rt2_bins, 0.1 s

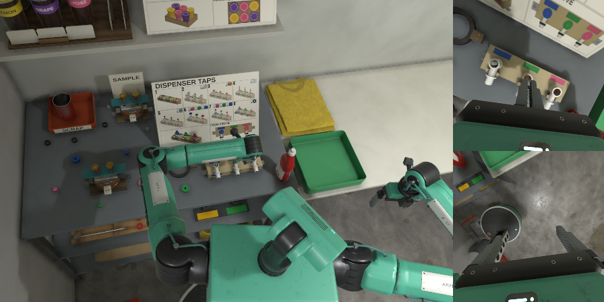R 308 -465 340, 0 0 -100, 0 -100 0, 110. L 598 29 113, 31 14 -94, 48 -88 3, 5. Base. Camera -196 209 1453, 52 -8 -85, 0 -100 10

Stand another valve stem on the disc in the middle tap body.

0 128 128 128 128 128 128 0 129 128 127 129 128 128 255 128 128 128
